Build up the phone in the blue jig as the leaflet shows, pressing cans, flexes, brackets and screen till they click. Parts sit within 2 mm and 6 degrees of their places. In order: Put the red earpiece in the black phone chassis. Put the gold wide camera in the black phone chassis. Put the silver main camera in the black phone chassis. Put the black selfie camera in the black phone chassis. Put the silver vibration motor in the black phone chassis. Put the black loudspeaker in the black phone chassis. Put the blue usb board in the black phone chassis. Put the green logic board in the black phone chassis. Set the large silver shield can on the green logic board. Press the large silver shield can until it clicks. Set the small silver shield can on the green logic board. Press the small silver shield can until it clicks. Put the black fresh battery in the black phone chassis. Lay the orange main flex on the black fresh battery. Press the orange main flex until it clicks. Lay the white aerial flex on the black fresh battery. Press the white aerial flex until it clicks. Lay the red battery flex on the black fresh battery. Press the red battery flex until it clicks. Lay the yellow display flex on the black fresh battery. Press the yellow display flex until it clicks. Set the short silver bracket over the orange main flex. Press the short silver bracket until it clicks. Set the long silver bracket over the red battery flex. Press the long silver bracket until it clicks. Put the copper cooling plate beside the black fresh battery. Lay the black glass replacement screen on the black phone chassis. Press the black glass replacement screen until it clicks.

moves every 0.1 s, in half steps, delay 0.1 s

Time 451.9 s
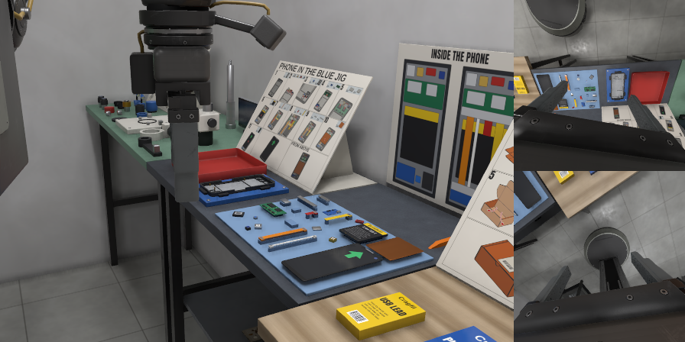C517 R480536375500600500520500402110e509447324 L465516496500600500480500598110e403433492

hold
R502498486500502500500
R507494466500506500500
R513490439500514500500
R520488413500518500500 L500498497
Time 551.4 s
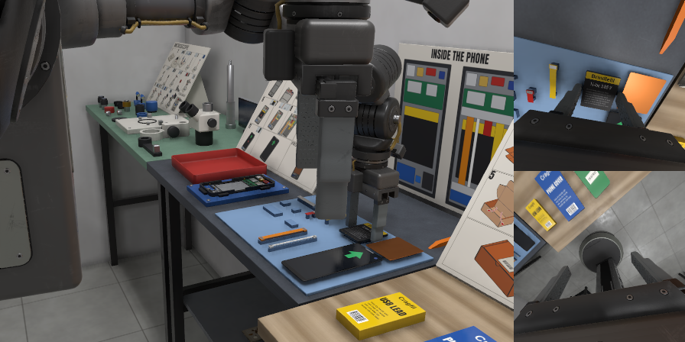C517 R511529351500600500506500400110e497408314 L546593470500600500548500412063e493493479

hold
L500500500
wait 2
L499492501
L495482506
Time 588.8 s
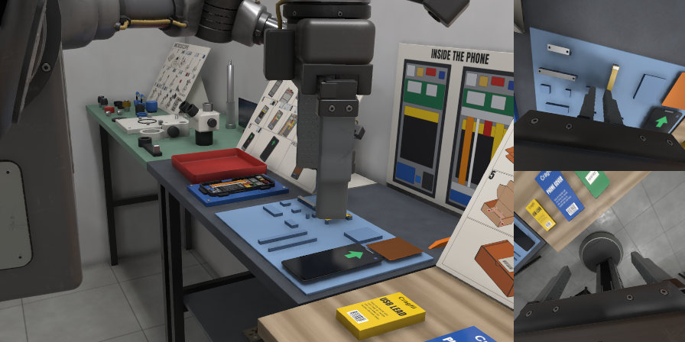C517 R511529351500600500506500400110e497408314 L532589488500600500547500412015e477495497

L512516487
hold
L500504500
hold
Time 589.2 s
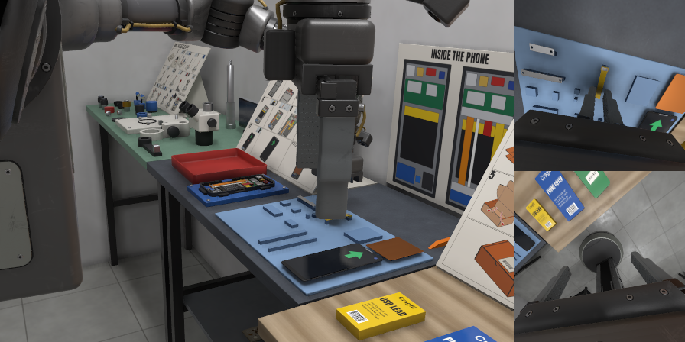C517 R511529351500600500506500400110e497408314 L534591486500600500548500412015e479497496

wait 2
L500504500
L500508500
L499510499
hold
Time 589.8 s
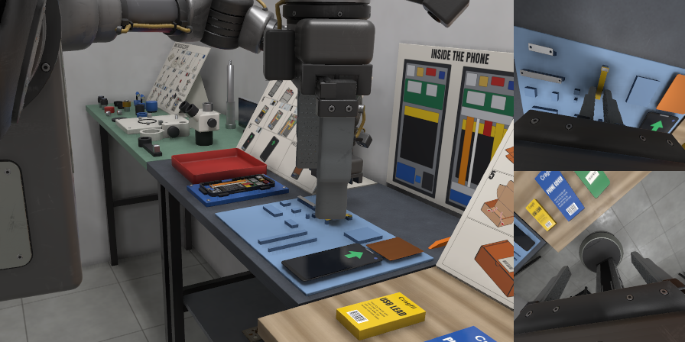C517 R511529351500600500506500400110e497408314 L534592486500600500548500412015e479498496

L500504500
hold
L500500500500500500494
hold
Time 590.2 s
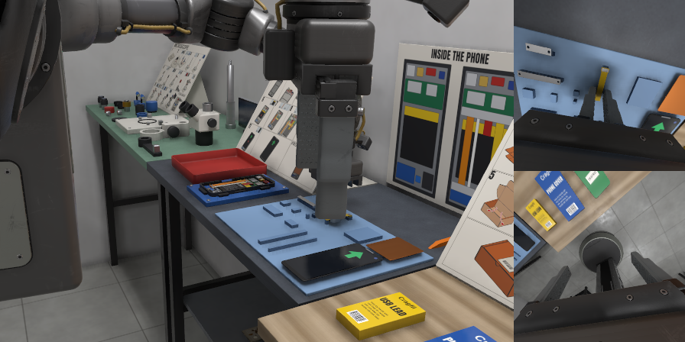C517 R511529351500600500506500400110e497408314 L534593486500600500548500412015e479498496

hold
hold
hold
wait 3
L499492501
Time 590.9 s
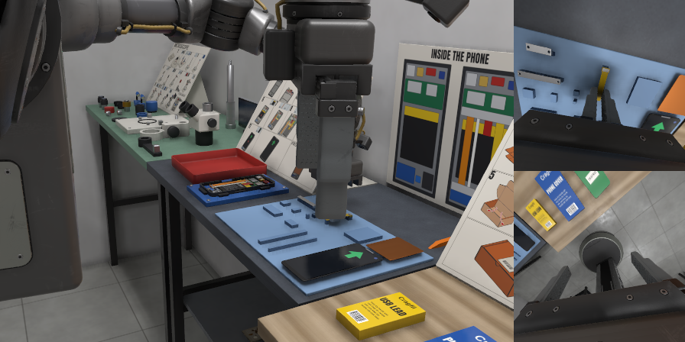C517 R511529351500600500506500400110e497408314 L534593486500600500548500412010e479498496

L494482503
L479474516
L462474533
L440478551
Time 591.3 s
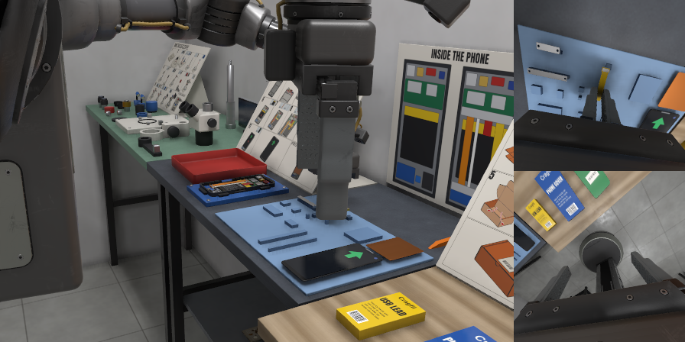C517 R511530351500600500506500400110e497408314 L530589489500600500548500412010e475495499

L428484561
L422488567
L419492567
L419496567500498500500
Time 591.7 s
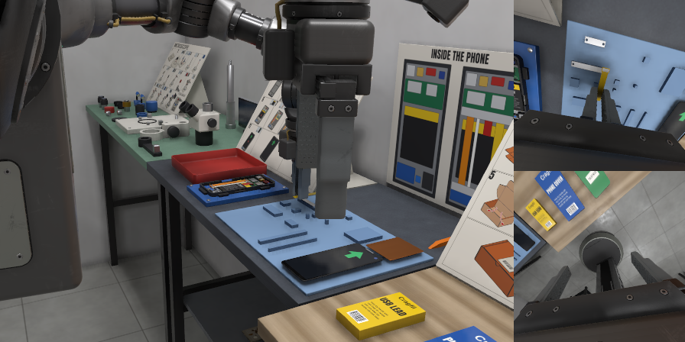C517 R511529351500600500506500400110e497408314 L515586502500600500548500412010e459493510

L419498567e422488535
L420500570e423490530
L422502567
L424506566
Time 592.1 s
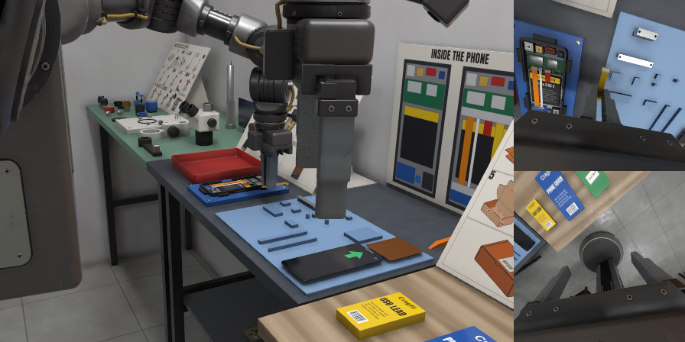C517 R511529351500600500506500400110e497408314 L499586516501600500548500412010e443492517

L430508558
L443510548
L456512536
L474514522
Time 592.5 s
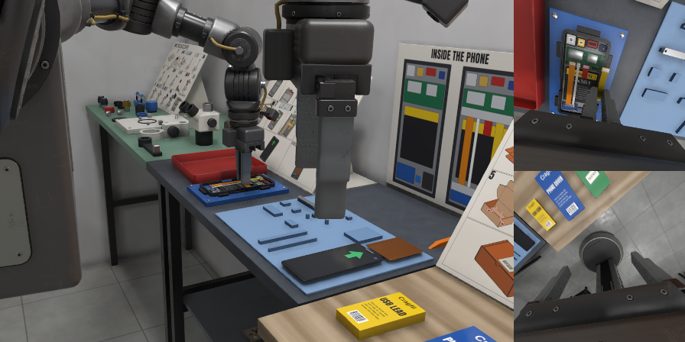C517 R511529351500600500506500400110e497408314 L486588526501600500548500412010e432493520

L488514510
L497510503
L499504501
hold
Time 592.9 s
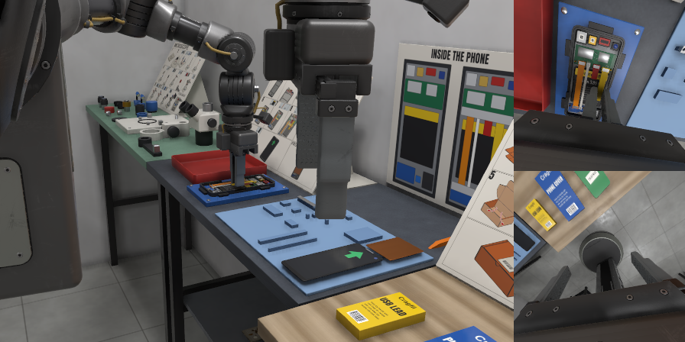C517 R511529351500600500506500400110e497408314 L485590528500600500548500412010e430494520

hold
L500504500
L500510500
L500510500
L500508500
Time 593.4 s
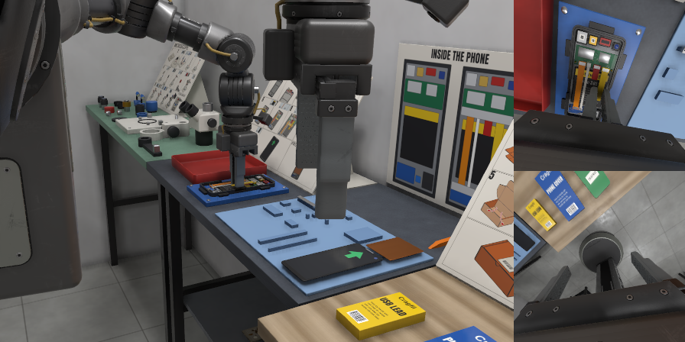C517 R511529351500600500506500400110e497408314 L485592528500600500548500412010e431495520

hold
L500500500500500500503
hold
hold
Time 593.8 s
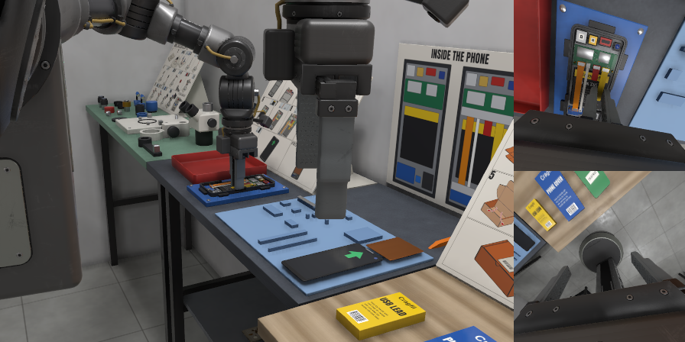C517 R511529351500600500506500400110e497408314 L485592528500600500548500412010e431495520

hold
hold
hold
L500494500
L503488500
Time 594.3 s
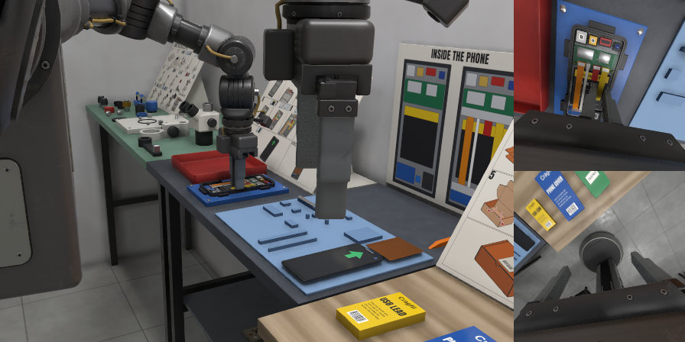C517 R511529351500600500506500400110e497408314 L485592528500600500548500412013e431495520

L519490509
L536496520500500500487
L542500525
L541500521
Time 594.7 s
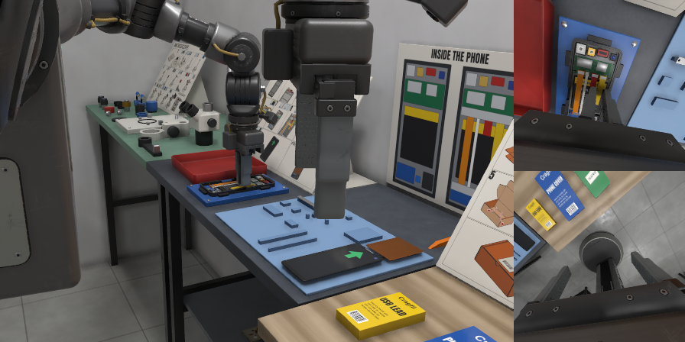C517 R511529351500600500506500400110e497408314 L490591531500600500548500412004e437495519

L523500513
L509500505
L499506501
L499512499
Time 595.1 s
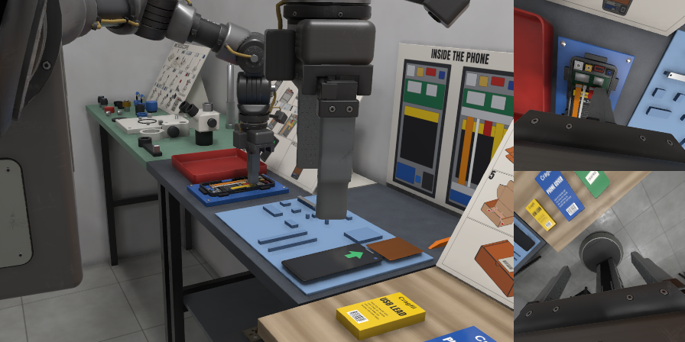C517 R511529351500600500506500400110e497408314 L494591533500600500548500412000e440495518

L500518500
L500520500
L500526500
L500530500499502501500
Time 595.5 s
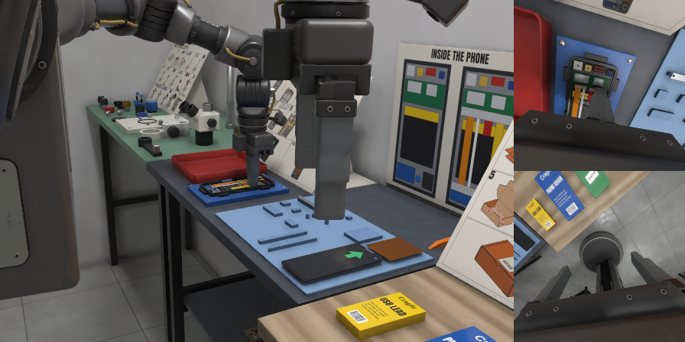C517 R510529351500600500506500400110e497408315 L493592533501600501549500413000e441496518

L500532500
hold
hold
hold
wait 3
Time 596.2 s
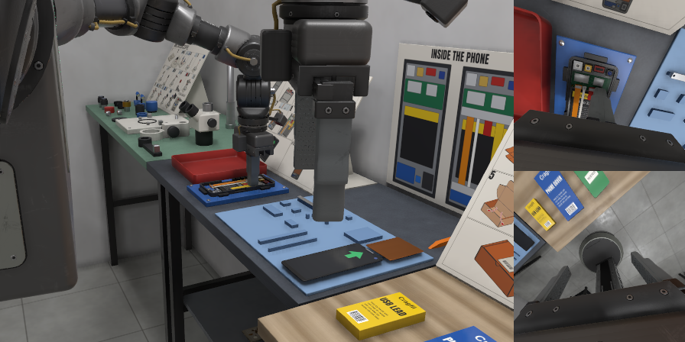C517 R510529350500600500506500400110e497408315 L493592533500600501548501412000e441496517

hold
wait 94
L500518500
L501504499499498501500
L508490497499490501500
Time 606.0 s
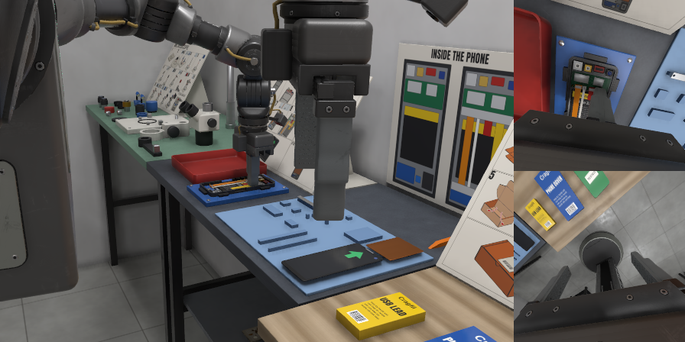C517 R511529351500600500506500400110e497408314 L494592533500600500548501412000e441496517

L518476492499482499515
L528474485499470499500
L530482482500464500500
L533494482500462500500
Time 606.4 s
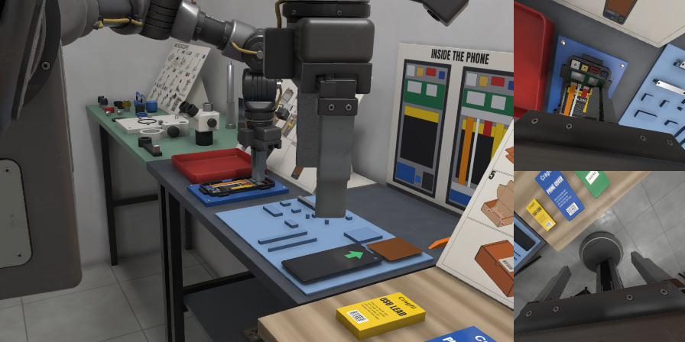C517 R511529351500600500506500400110e497408314 L498588530500600500564500423015e444495516

L535498483500460500500e531496490
L536498484500460500500
L536496484500460500500
L533498482500460500500
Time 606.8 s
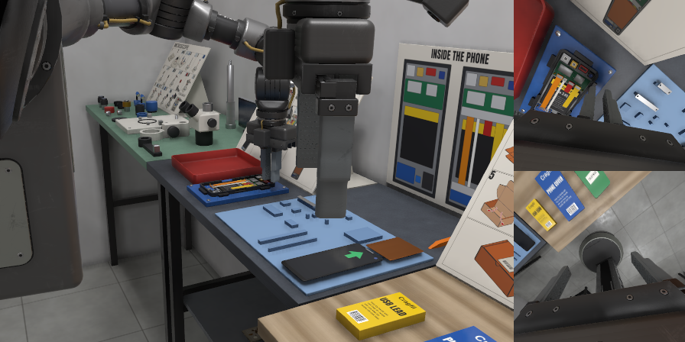C517 R511529351500600500506500400110e497408314 L505587527500600500582500443015e451495514

L535500480500460500500
L535500483500460500500
L535500483500462500500
L535500483500462500500e535498483
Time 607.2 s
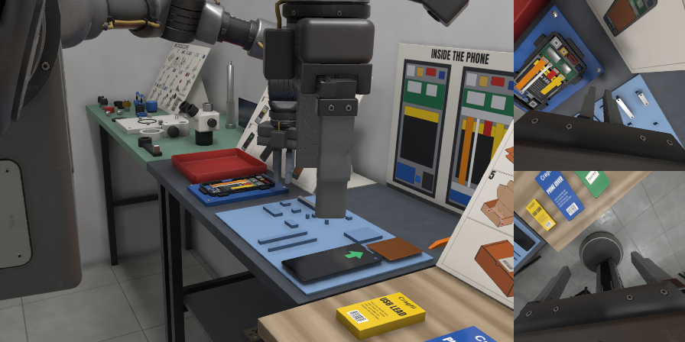C517 R511529351500600500506500400110e497408314 L512587524500600500595500469015e457497511

L535500483500460500500e536494481
L535500483501460499500
L535502483501460501500
L535502483500460500500
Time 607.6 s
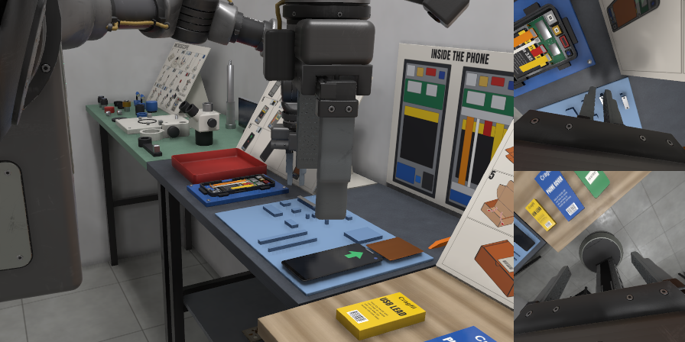C517 R511529351500600500506500400110e497408314 L519587520500600500600500496015e464497507

L536504481500460500500
L535504483500460500500e534502474
L535504483500462500500e536502473
L533504484500462500500e537506474
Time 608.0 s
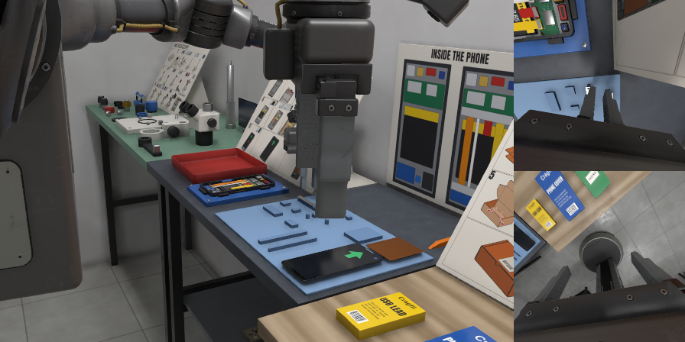C517 R511529351500600500506500400110e497408314 L527588517500600500597500524015e471498502

L532508483500464500500
L526508486500470500500
L519510491501478499500
L514512494501486499500
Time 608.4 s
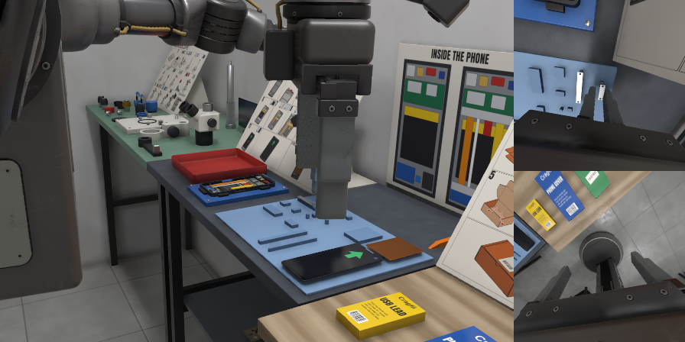C517 R511529351500600500506500400110e497408314 L532590514500600500590500544015e477500498

L507514495500492500500
L501508499500496500500
hold
L500500500
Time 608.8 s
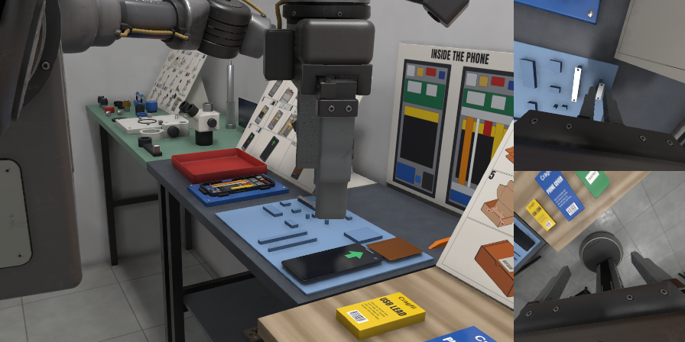C517 R511529351500600500506500400110e497408314 L533591514500600500588500548015e478502497

hold
hold
L501504499
L503508500
L501508501
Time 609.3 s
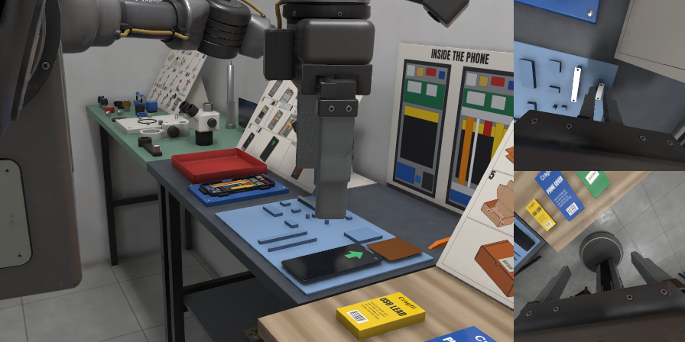C517 R511529351500600500506500400110e497408314 L533592513500600500588500548015e478502496

L500504500
hold
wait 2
L500502500500500500494
hold
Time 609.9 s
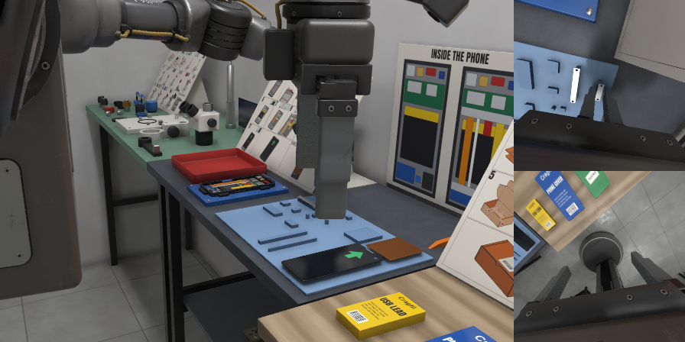C517 R511529351500600500506500400110e497408314 L533593513500600500588500548015e478503496

hold
hold
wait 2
L499490501
L493482502
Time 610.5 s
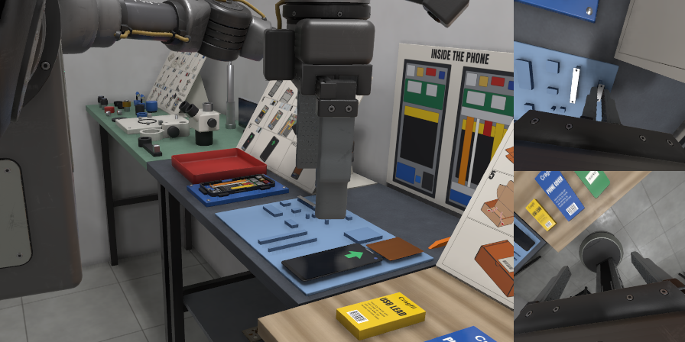C517 R511529351500600500506500400110e497408314 L533593514500600500588500548010e478503496

L475474507
L451474512e448468548
L423478522e422464561
L402484524
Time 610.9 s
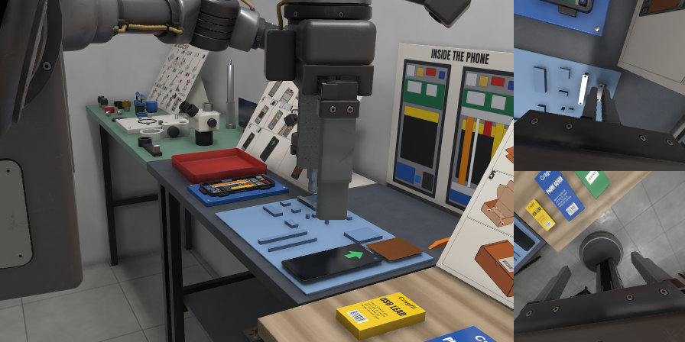C517 R511530351500600500506500400110e497408314 L524588516501600500588499548010e468497505

L395490526
L396492527
L398496526
L399496524
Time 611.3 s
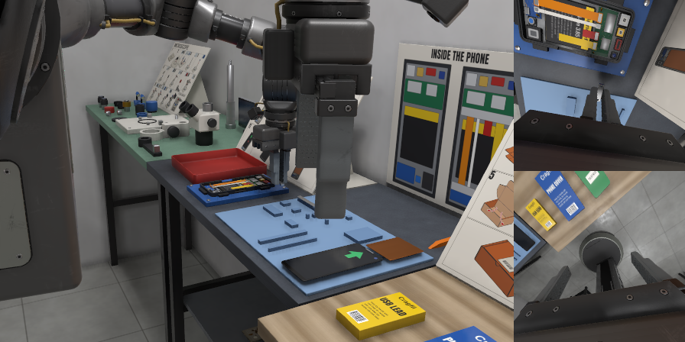C517 R511529351500600500506500400110e497408314 L503586521501600500588499548010e447495516

L398500526
L396502527
L402506524500498503500
L412508522
